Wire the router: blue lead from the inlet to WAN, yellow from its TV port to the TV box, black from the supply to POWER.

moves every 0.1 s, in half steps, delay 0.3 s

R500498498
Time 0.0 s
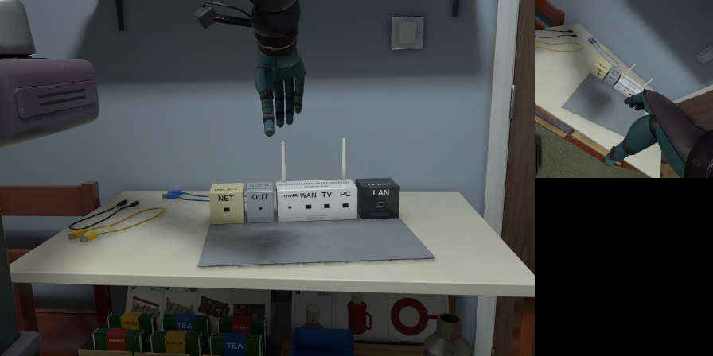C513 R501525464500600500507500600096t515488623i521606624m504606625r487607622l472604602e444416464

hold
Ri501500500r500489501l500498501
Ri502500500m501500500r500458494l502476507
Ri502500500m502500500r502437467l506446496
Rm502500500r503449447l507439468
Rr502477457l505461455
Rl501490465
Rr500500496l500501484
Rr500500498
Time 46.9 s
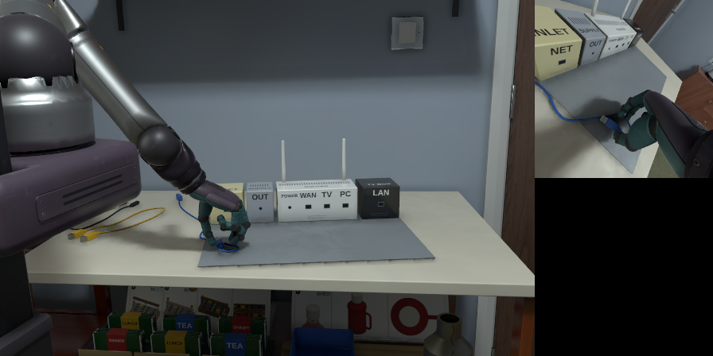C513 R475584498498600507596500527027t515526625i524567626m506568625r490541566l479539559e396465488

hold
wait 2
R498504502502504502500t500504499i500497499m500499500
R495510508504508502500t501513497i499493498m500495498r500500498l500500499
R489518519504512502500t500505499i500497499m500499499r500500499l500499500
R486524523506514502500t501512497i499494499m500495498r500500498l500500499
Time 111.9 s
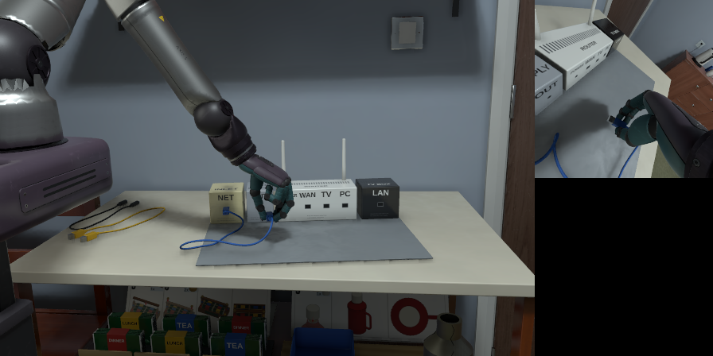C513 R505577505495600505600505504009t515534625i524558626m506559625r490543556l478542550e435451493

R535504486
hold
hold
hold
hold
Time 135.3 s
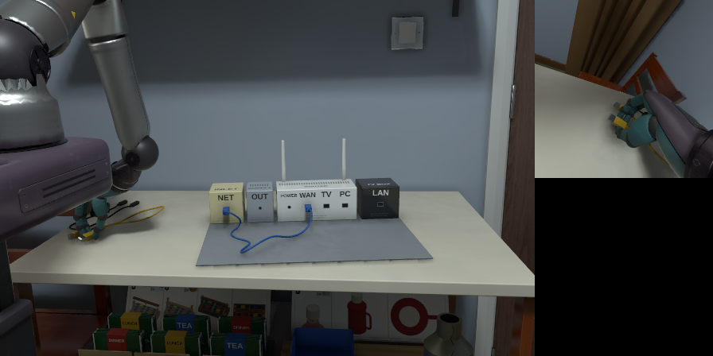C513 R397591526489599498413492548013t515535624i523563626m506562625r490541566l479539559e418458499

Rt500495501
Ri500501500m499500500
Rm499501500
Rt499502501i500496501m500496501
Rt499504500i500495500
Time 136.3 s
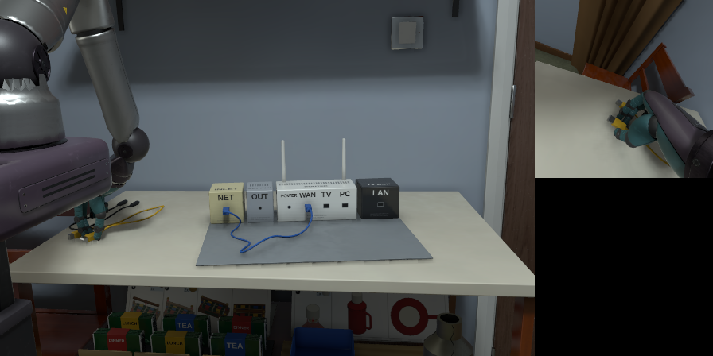C513 R398591526496600494413499549012t515532625i524559626m506559625r490541566l479539559e414456498

Rt503521492r500500497
Rr500500497l501501498
R502498498l500500498
R502492498r500500497l500500498
R502482498
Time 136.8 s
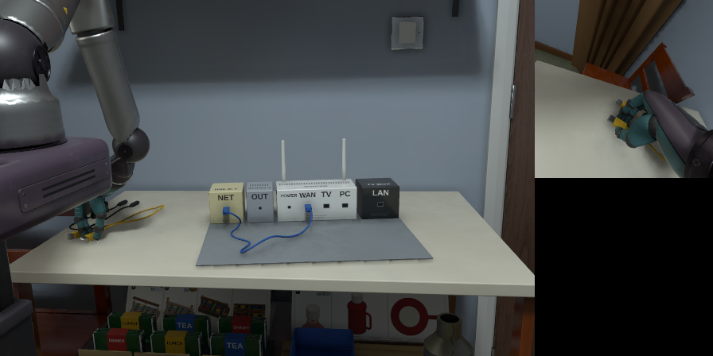C513 R398592525496600494413499549010t515534624i524559626m506559625r490541561l479540555e414456498

R502468498m500490495r500501497l500501498
R502456498
R502450498
R502460498t502520493r499501498l500501498
hold
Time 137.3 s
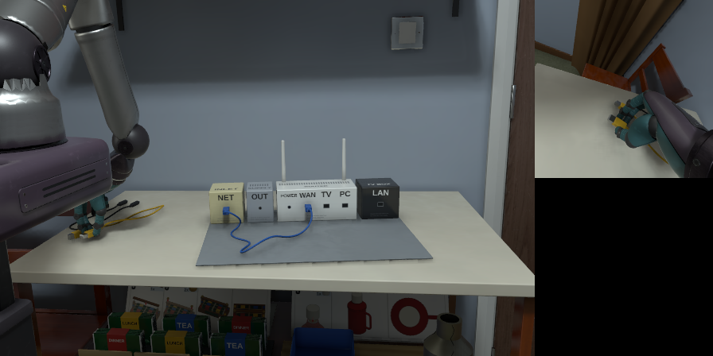C513 R398588525496600494413499549010t516534624i524559626m507559625r490541558l479541553e414453496

hold
hold
hold
R514494495500508500500t503524491i498487495m499488494r500501500
R530490492500518500500t503526489i497486494m499487493
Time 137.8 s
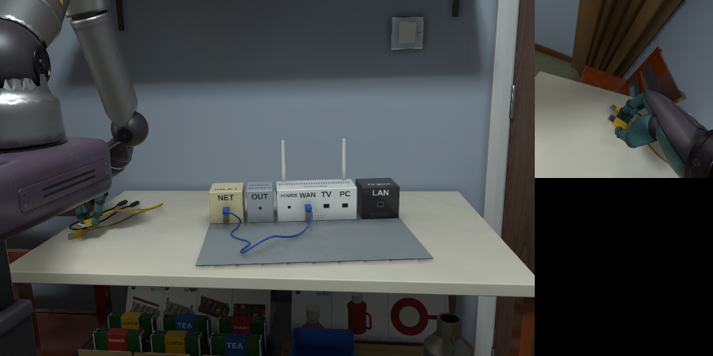C513 R398583525496600494413499549010t516534624i524559626m507559625r490542556l478542551e413449494

R561482486500534500500i497485494
R587478482500548500500t504527489
R609476477500560500500
R621478474500566498500
R626480471500570498500
R628484471502572498500
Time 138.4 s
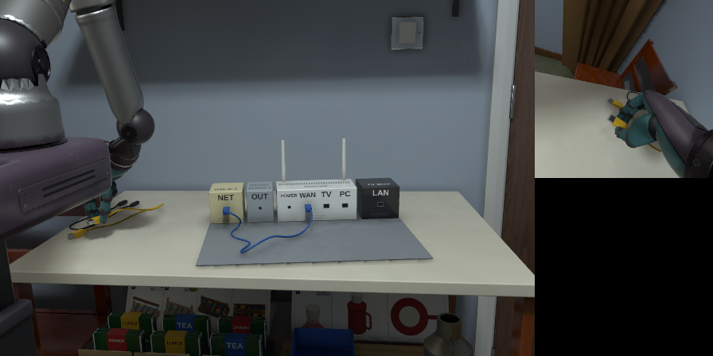C513 R410580523495600495426499568009t516534624i524559625m508558625r490543556l478542551e419445491

R630486471502572498500e543488485
R631488473502572498500e539494487
R631490473500570498500e535496490
R628494471500570498500
R628494471500572498500
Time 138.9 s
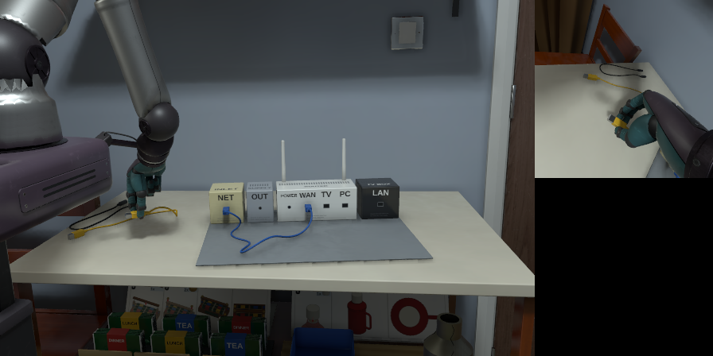C513 R435577518494600498467500594009t516534624i524559625m508558625r490543556l478542551e429441487

R628496471500572498500
R628498471500572498500
R629498473500570498500
R629498473500572498500
R629498473502572498500e522514503
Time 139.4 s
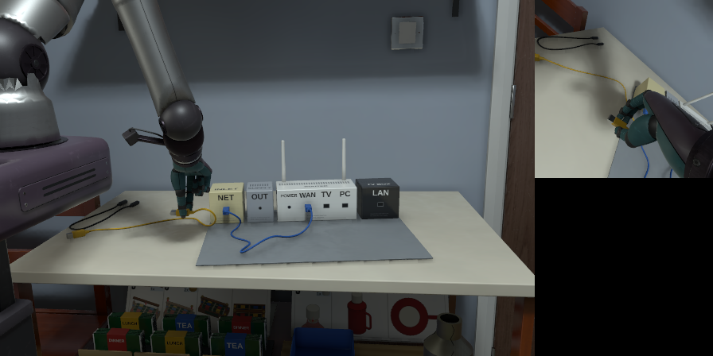C513 R458576514494600501511500599009t516534624i524559625m508558625r490543556l478542551e436441485

R628500471500572498500e520516505
R628500471500570498500e520518507
R629502473500570498500
R629502473500572498500
R629502473500572498500
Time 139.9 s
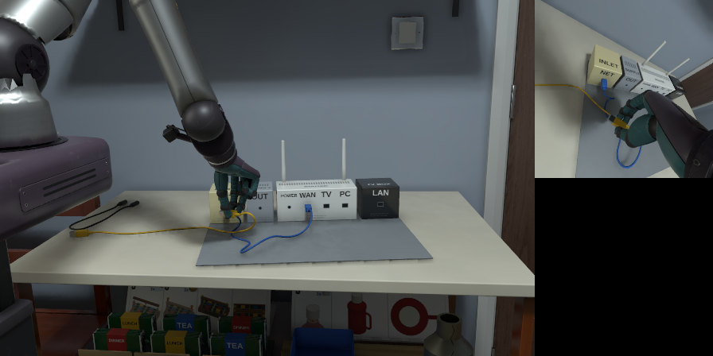C513 R486576508496600503561500580009t516534624i524559625m508558625r490543556l478542551e442443484

R627502473500572498500
R627504473498570498500
R623506476498570498500
R613506476498564498500
R597506479500554498500
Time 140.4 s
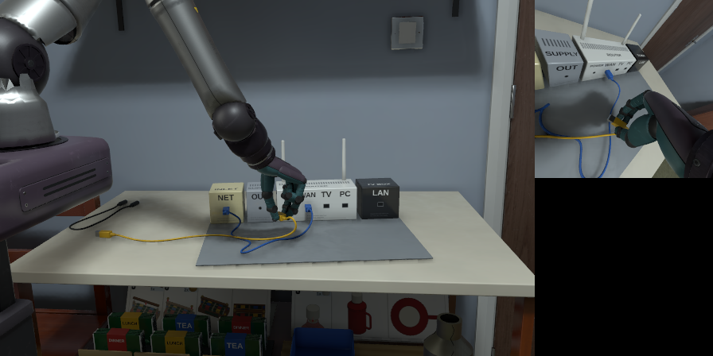C513 R512577503498600504591500541009t516534624i524559625m508558624r490543556l478542551e447448486

R571504485500540498500
R549504489500528498500
hold
R512500497500508498500
Rt505527488i498487495m498486493
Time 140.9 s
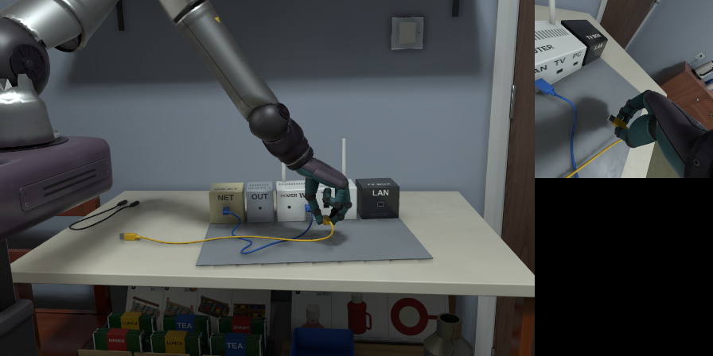C513 R530578499500600504600500509009t516534624i524559625m508558624r490543556l478542551e451456489

hold
R500498498
hold
R500498500
R499500516
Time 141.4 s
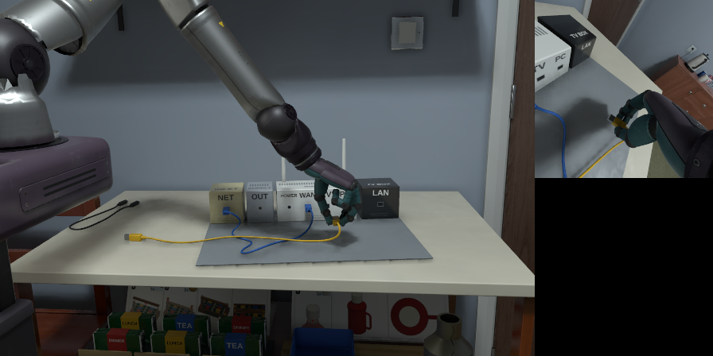C513 R532579499501600504600499504009t518535624i524560626m508558624r490543556l478542551e451457490

R499502538t502526489i497485494
R497508574498500500500
R497514602498498500500
R496520617
R496522619498498502500
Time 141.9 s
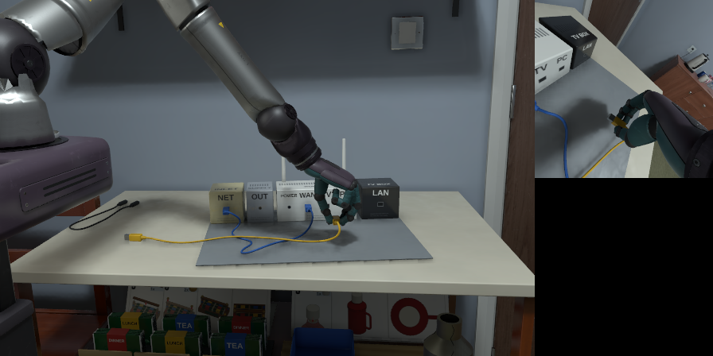C513 R532579502501600504600499503009t518535624i524560626m508558624r490543556l478542551e450459491

R497516604
R496510586500498500500
R496504564
R497500550e500518506
R499498538e504514504
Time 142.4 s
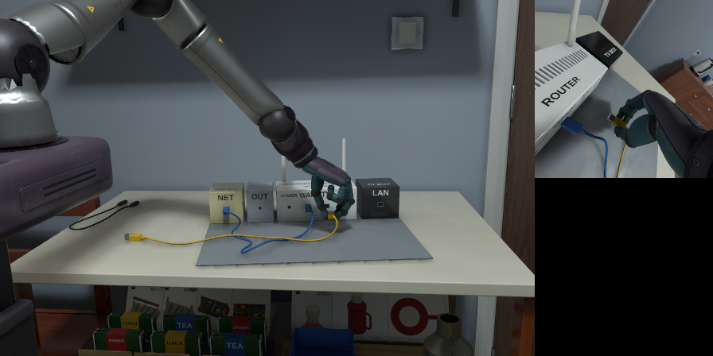C513 R532583524500600502600500504009t517535624i524560626m508558624r490543556l478542551e446469497

R500498530e508510499
R501498522500500506500e520504493
R503498518501500512500e533498484
R505498514501500516500
R505498512501500516500
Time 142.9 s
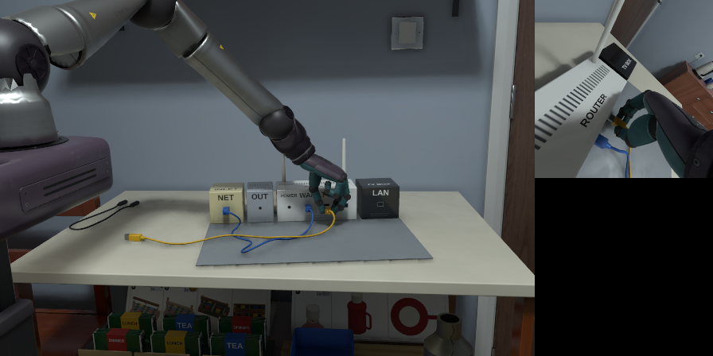C513 R532583533500600502600500505009t517535624i524560626m508558624r490543556l478542551e447471498

R499498508500500502500
R494498506501500486500
R490498507500500472500i497487496
R490498505502500470500
R494496504501500486500
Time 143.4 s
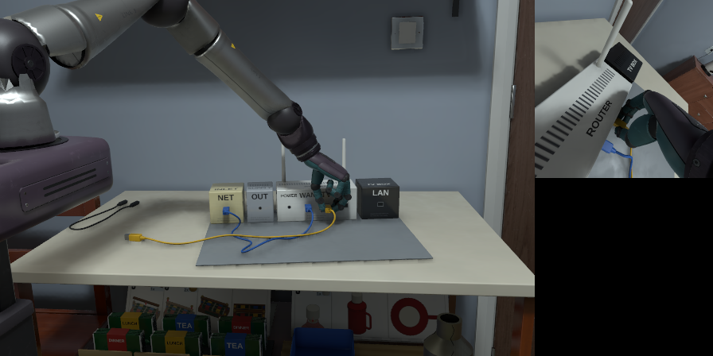C513 R533583536493600502600507505009t516534624i524559625m508558625r490543556l478542551e451471496

R498496504500500504500
R502498504501500512500
hold
hold
hold
